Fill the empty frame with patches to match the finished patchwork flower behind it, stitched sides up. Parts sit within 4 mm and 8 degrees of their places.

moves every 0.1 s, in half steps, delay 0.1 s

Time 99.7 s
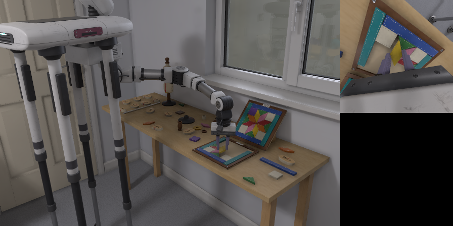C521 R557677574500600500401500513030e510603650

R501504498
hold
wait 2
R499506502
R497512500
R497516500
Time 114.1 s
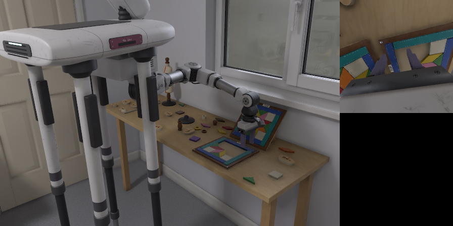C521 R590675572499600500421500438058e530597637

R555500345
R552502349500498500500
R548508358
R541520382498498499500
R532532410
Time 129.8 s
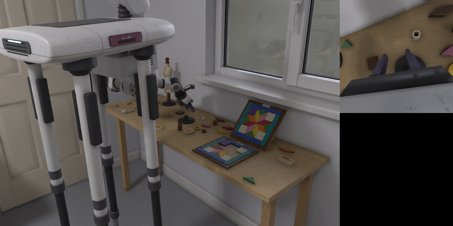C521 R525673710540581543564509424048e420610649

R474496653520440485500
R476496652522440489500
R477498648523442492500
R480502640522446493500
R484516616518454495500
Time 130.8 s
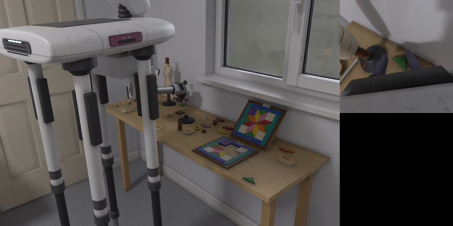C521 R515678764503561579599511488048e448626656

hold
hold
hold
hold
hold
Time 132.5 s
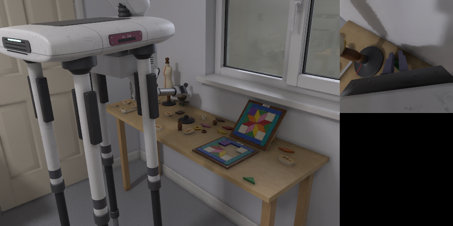C521 R516682766504560580599511487012e452626656

R505498465
R505500457
R507500456
R508502454
R506502453
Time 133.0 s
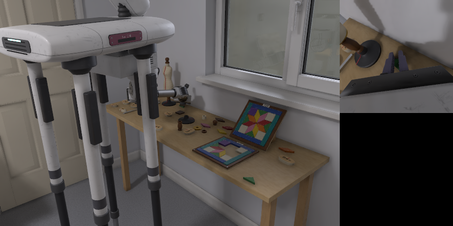C521 R517682756504560580599511488012e446629654

R508504454
R507504456e481492499
R507506466e487482505
R503506478e493480507
R501502491e497486505
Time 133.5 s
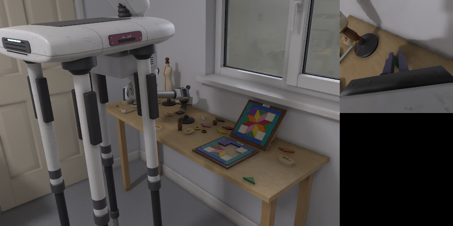C521 R519682748504560580599511488012e441627653

R501494498
R500486503
R499478502
R489470492496496499500
R475466483490490500532
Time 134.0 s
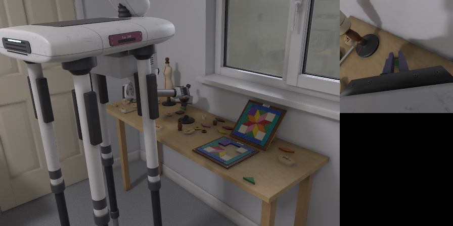C521 R518678747503561579599511488012e440624654

R454476468476480500500
R440494453462468498500
R437506451449456493500
R454510458439448489500
R488512482437444482500
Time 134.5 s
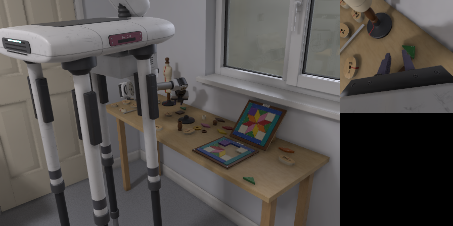C521 R506676737487584553599506515044e438621655

R525512503440444477500
R549518520453454477500
R554522528465464480500
R540522523480478486500
R522516513489488492500
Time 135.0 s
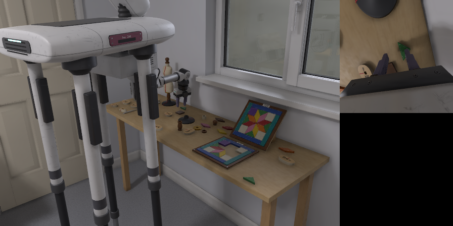C521 R515680741492599513588501548044e465618660

R507508507
R502502504
hold
hold
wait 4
R505504503500498500500
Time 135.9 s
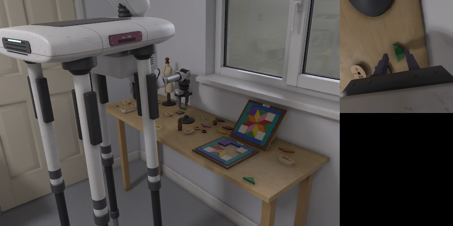C521 R516681741493599512587500550044e468617660

R510508507500496500500
R514510508500494500500
R514510508500494500500
R509510504
R503508502
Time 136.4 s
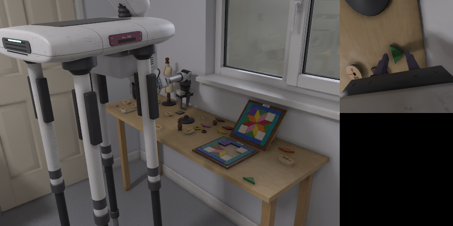C521 R519683743493599511585500553044e474617660

R500506500
R500504500500500500482
R500502500
hold
hold
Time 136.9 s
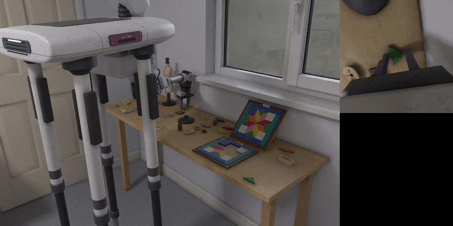C521 R519684743493599512585500553036e475617660

hold
hold
R500498500
R500486500
R498472499
R495450489500506500500
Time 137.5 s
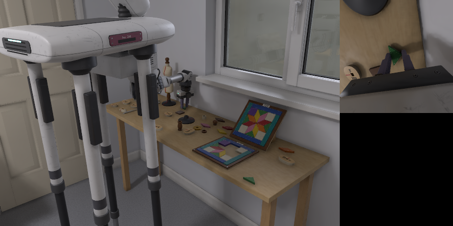C521 R519681743492599512585500553029e474616660

R492434473500514500500
R485428445500526500500
R477432421500538500500
R473444393500550500500
R473454371500562500500
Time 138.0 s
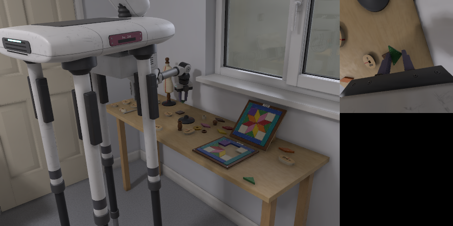C521 R515665728496599514595500530029e450616659

R477470355498572499500
R483486344497578500500
R492502338497582500500
R503512336499584502500
R515514339499586502500e454526468
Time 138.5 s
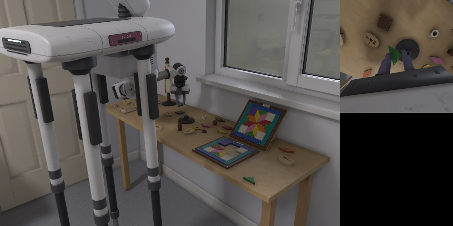C521 R512662690505599514594500465029e426621649

R525518342497586500500
R535520346497586500500
R544520350499586502500
R555520353499586502500
R567520356497586500500e560510525
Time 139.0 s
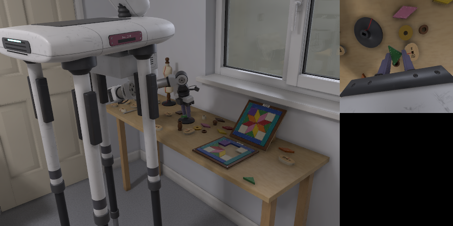C521 R522667652512599507546501411029e425624648

R576520360498586499500e583512531
R585518364498584499500e608510537
R595518369500584500500e633506537
R604518373499584502500e653504532
R612518378498584499500e667500517
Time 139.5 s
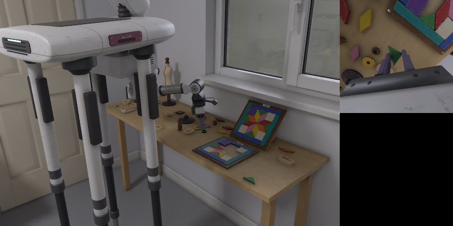C521 R544672619513599497475500403029e454626657

R619518383498582499500e674498503
R617518396498574499500e667496485
R604518414500562500500e642496475
R582518438498546499500
R552518464500530497500
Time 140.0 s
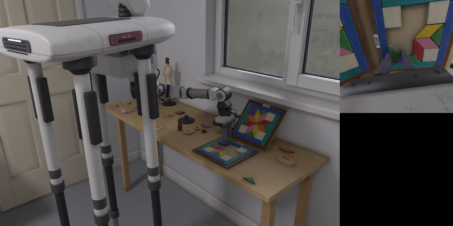C521 R570676595508599490425499434029e492625654

R528514485500514497500
R511508495
R503504500500500500500
hold
hold
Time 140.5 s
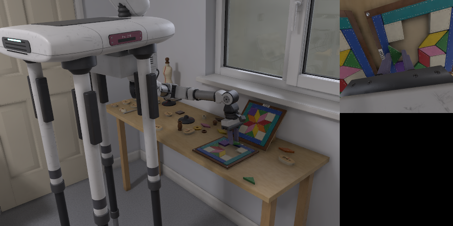C521 R574678593509599489421500439029e495625653

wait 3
R500508500e503512500
R500516497
R500518497
R501512498
R500510500
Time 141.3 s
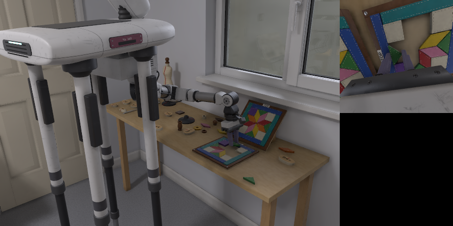C521 R574681593509599489421500439029e495628652

R502506501
hold
R502502501
hold
hold
R502500501500500500510
R502500501500500500505
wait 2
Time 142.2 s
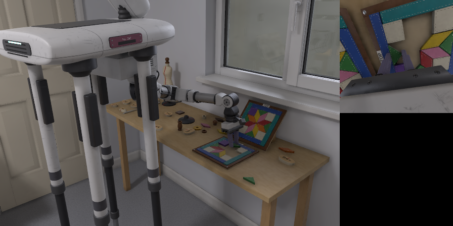C521 R574682593508599489421500439029e495628652

hold
hold
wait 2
R500492500
R500482497
R500468490
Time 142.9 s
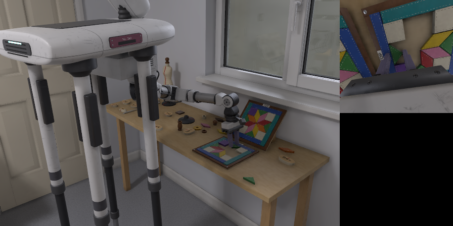C521 R574681593509599489421500439034e495627653

R501464478502500501510
R502472455
R503486429503500502500
R502496399504498505500
R503500380505498506500e595506442
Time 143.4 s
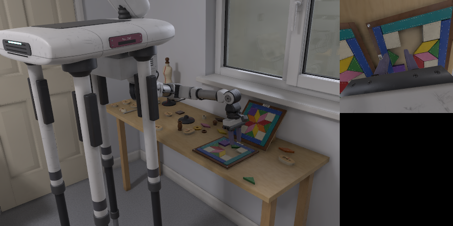C521 R575675582507599491421500439044e507624648

R504502369507498505500e602508428
R505502367505498503500e600508416
R507500368505498503500
R505500367505498503500
R506502370505498503500
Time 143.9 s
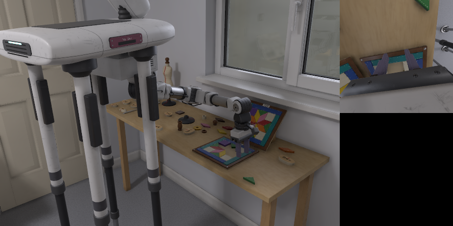C521 R577675549503600496422500437044e532625628

R506506377504498505500
R504520397504498505500
R502532421
R502534452502500501500
R502526477
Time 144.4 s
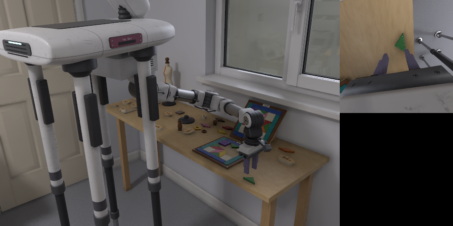C521 R578679523500600500423500436044e545626607

R500514493
hold
hold
R498508499
R497514498
